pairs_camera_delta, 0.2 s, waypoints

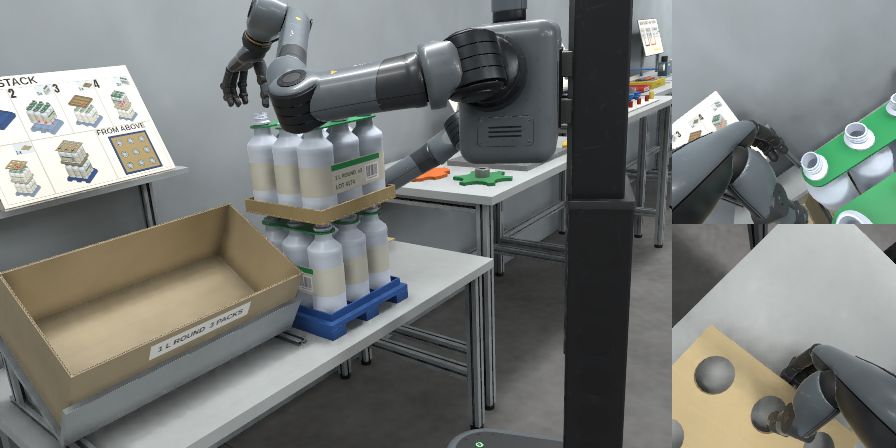R 91 77 1983, -47 57 67, 57 78 -26, 32, tips 17 23 124, 26 71 125, 6 71 125, -13 40 67. L -196 -293 1455, 9 93 36, 74 18 -65, 69, tips 17 -4 124, 27 -89 124, 6 -90 125, -16 -89 121. Base. Camera 669, -9 -96 -28

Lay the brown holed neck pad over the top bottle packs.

R: position x=+3 y=-10 z=-4 rotation rx=+6.2 ry=-2.4 rz=+6.0 grip=-1 thumb thumb_x=+0 thumb_y=+0 thumb_z=+0 index index_x=+0 index_y=+0 index_z=+0 middle middle_x=+0 middle_y=+1 middle_z=+0 ring ring_x=+0 ring_y=+0 ring_z=-1 | L: position x=-24 y=+22 z=-57 rotation rx=-0.3 ry=+0.1 rz=-0.1 thumb thumb_x=+0 thumb_y=+0 thumb_z=+0 index index_x=+0 index_y=-1 index_z=+0 middle middle_x=+0 middle_y=+0 middle_z=+0 ring ring_x=+0 ring_y=+1 ring_z=+0 | base forward=+0 left=+0 turn_left=+0.0
